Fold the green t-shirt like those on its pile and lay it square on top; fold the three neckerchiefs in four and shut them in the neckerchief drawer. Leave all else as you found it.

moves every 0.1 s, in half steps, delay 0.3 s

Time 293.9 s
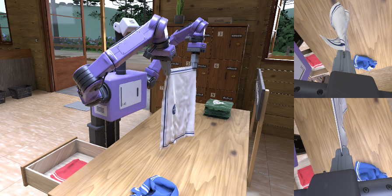C516 R526540480527590535580499440002e445540445 L567540536492599488553494415002e539512615

hold
hold
hold
hold
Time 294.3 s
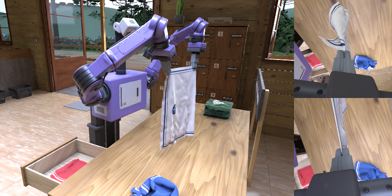C516 R526540480527590535580499440002e445540445 L567540536492599488553494415002e539512615

hold
hold
hold
hold
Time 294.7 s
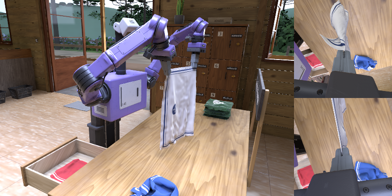C516 R526540480527590535580499440002e445540445 L567540536492599488553494415002e539512615

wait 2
L504500506501500498509
L506500507
L508498510
L508498512
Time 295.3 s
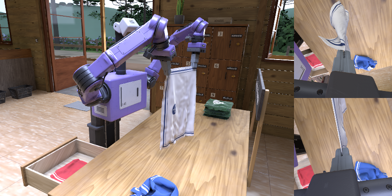C516 R526540480527590535580499440002e445540445 L567540536492599488553494415002e539512615

L508498512
L508500512502500501509
L508500510
L508500510
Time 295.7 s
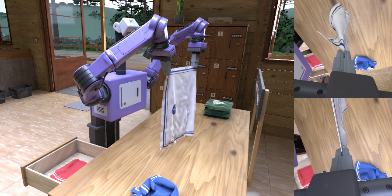C516 R526540480527590535580499440002e445540445 L568540537492599488553494415002e539512616

hold
hold
hold
hold
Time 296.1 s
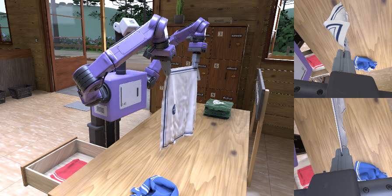C516 R525540480527590535580499440002e445540445 L569540539491599489553495415002e539513617

hold
hold
hold
hold
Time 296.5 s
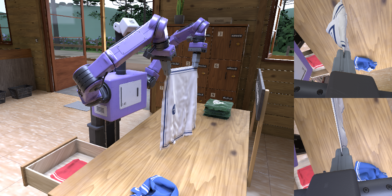C516 R525540480527590535580499440002e445540445 L569540539491599489553495415002e539513617

hold
hold
hold
hold
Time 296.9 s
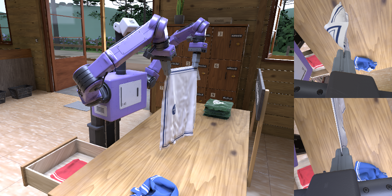C516 R525540480527590535580499440002e445540445 L569540539491599489553495415002e539513617

hold
hold
hold
hold
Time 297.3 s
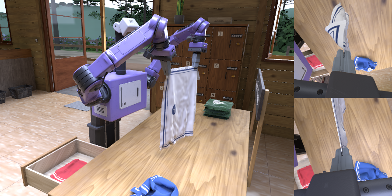C516 R525540480527590535580499440002e445540445 L569540539491599489553495415002e539513617

hold
hold
hold
hold
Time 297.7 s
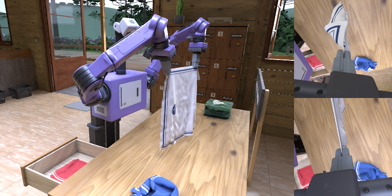C516 R525540480527590535580499440002e445540445 L569540539491599489553495415002e539513617

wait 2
L500512500501498498500
L500524500503494497500
L498534499506492496500e504504506
L498536499506490496500
L499536497506490496500
L499536497506490496500
L499538497506490496500
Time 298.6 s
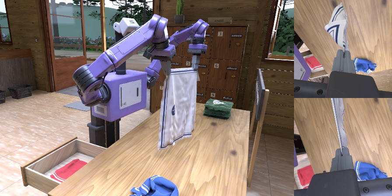C516 R525540480527590535580499440002e445540445 L569543539493599490555495416002e539513617

L498536499506492496500
L503532503505492498500
L507524510503494499500
L511520514500494500500
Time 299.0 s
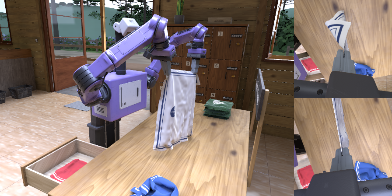C516 R525540480527590535580499440002e445540445 L569549538495600493559497419002e540513618

L512516517500496500500
L511516518500496500500
L512514517502496501500e509510515
L512516517503494499500
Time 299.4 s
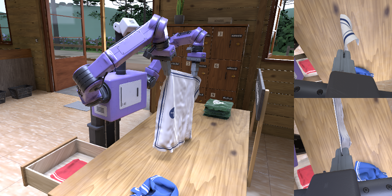C516 R525540480527590535580499440002e445540445 L570554539496600494563498422002e540514619

L512516517
L512516517500494500500
L510514516500494500500
L508510512
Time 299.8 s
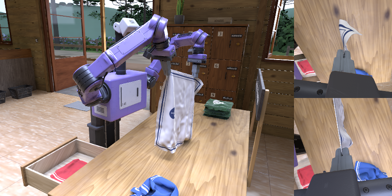C516 R525540480527590535580499440002e445540445 L571556542496600494564498423002e541515621

hold
hold
hold
hold
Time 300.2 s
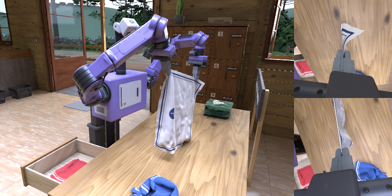C516 R525540480527590535580499440002e445540445 L573558544496600494567498425002e542516623

hold
hold
hold
hold
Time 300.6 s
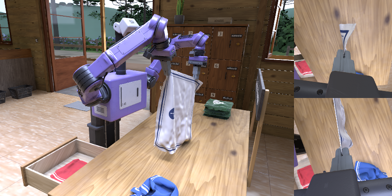C516 R525540480527590535580499440002e445540445 L573558544496600494567498426002e542516623

hold
hold
hold
hold
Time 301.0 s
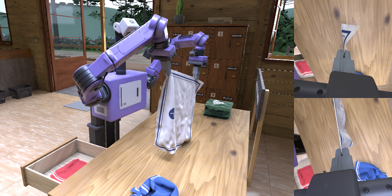C516 R525540480527590535580499440002e445540445 L573558544496600494567498426002e542516623

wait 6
L505500504497500503500
L507502510493500506500
L509502513490500507500
L510504516488500508500
L510504516488500508500
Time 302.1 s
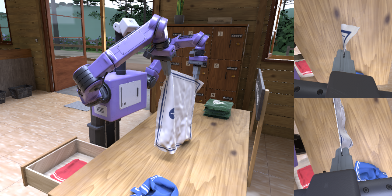C516 R525540480527590535580499440002e445540445 L573558545495600493567498426002e542516624

L510504516488500508500
L510502516490500508500e520528529
L511502514490500508500e524532529
L511504514490500508500e526536530
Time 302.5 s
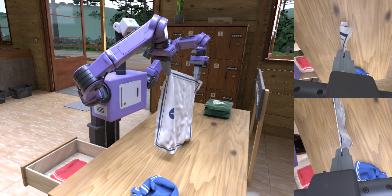C516 R526540480527590535580499440002e445540445 L575559547491599487567496426002e543518628

L511504514490500508500e522534528
L508502510
hold
L501500503497500501500
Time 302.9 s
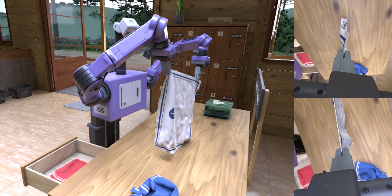C516 R526540480527590535580499440002e445540445 L577559549485597480567495426002e548524633

hold
hold
hold
L501500503500500500490
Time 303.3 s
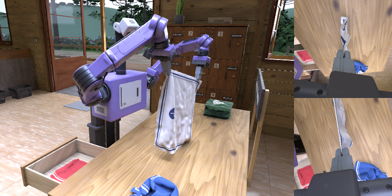C516 R525540480527590535580499440002e445540445 L577560550484596478567494426002e549526634

hold
hold
hold
hold
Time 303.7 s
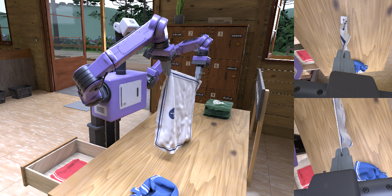C516 R526540480527590535580499440002e445540445 L577560550484596477567494426002e549526635

R499500493 L503484495503502497500
R500502485499500502500 L504468486506502496500
R501502478 L502454481507502494500
R503504475 L504448478508502493500
R502502477 L504448478508502493500
R503504479 L503448479507502494500
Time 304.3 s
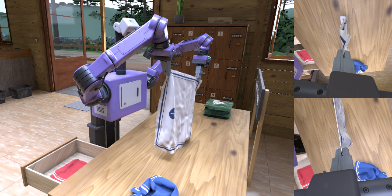C516 R526540479526590535580500440002e445540445 L578557549484597479567495426002e548523631

R503504479 L503448479507502494500e489476453
R505504476 L506450478507502494500
R515508467499500497500 L516466470505500494500
R527512460e519512498 L529484461503500493500
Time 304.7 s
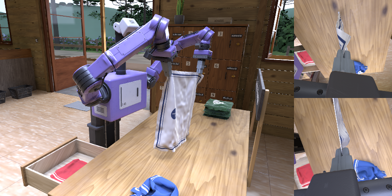C516 R526541476526590535580500440002e445540444 L578549546487598483566495425002e546519626

R539516454497500497500e529514500 L539498454501500494500
R546518453496500498500 L544504452501502494500
R547518451495500497500 L547506451501502494500
R545520450495502496500 L546504453502502492500
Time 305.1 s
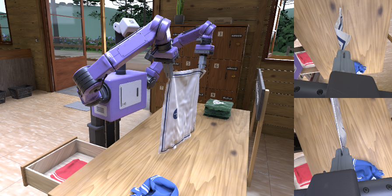C516 R528542471527590534580499440002e446542444 L580543542491599486565496425002e545516617

R542518451495502496500 L544504452502500492500
R542518451495502496500 L544504452500500491500
R544518452495500496500 L544506452500500491500e518518438
R543518454495500496500 L543506454500502491500e517520439
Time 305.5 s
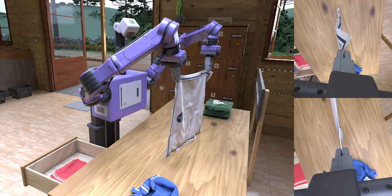C516 R536545462528590532580497440002e452544445 L589544533494599487564494424002e547517604

R533512467 L530504468
L517502482
R505502494
L500498500
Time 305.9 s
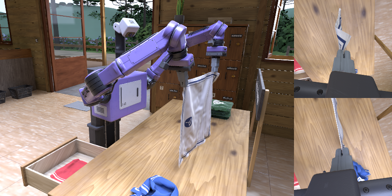C516 R542548455530591531580494440002e456544446 L595545526498599487564491424002e549519597

hold
hold
hold
hold
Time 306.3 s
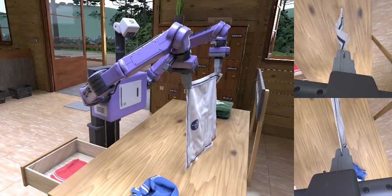C516 R544549453530591530580493440002e458545447 L597545524500599487563490423002e550520593

hold
hold
hold
hold
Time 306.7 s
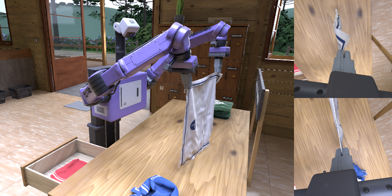C516 R544549453530591530580493440002e458545447 L597545523500599487563490423002e550520593

hold
hold
hold
hold
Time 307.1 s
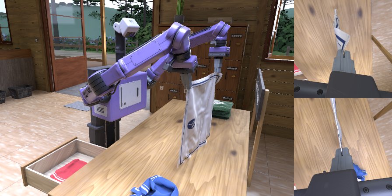C516 R544549453530591530580493440002e458545447 L597545524500599487563490423002e550520593

hold
hold
hold
hold
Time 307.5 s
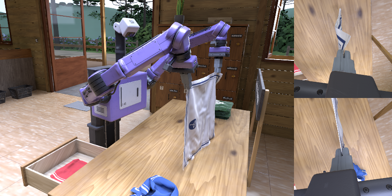C516 R544549453530591530580493440002e458545447 L597545524500599487563490423002e550520593

hold
hold
hold
hold
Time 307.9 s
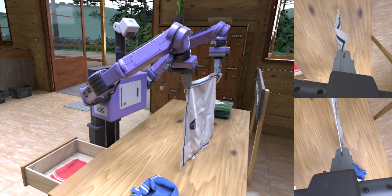C516 R544549453530591530580493440002e458545447 L597545524500599487563490423002e550520593

hold
hold
hold
hold
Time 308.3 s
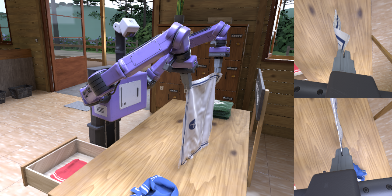C516 R544549453530591530580493440002e458545447 L597545524500599487563490423002e550520593

hold
hold
hold
hold
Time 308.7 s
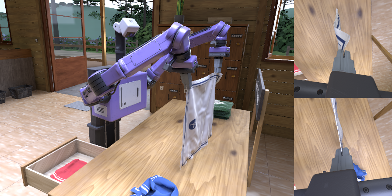C516 R544549453530591530580493440002e458545447 L597545524500599487563490423002e550520593

hold
hold
R497508501 L497508501
R494516504 L494518504
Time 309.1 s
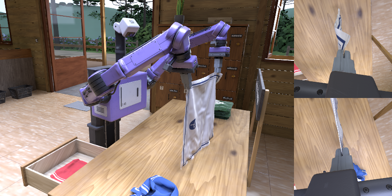C516 R544549453530591530580493440002e458545447 L597545524500599487563490423002e550520593

R493524506e490522484 L493524506
R493528506 L493526506
R493530506 L493528506
R491528505 L490528507
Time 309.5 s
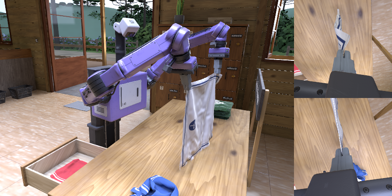C516 R544550453530591530580493440002e457545446 L596546524500599487563490423002e550520594

R487530509 L487530509
R482530511 L481530513501500503500
R480530515501500503500 L476532518
R478532514 L474532519
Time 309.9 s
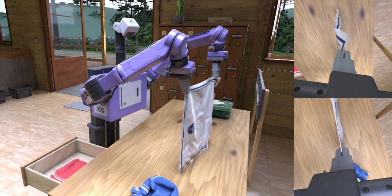C516 R542555454530590530580493440002e454550443 L595552525500599487563490423002e550519599

R479532517 L476532520e502502538
R477532516502500501500 L474532519501500503500e502504538
R471534520503500503500 L470534522e501504540
R465536524 L464538525503500503500e498502543
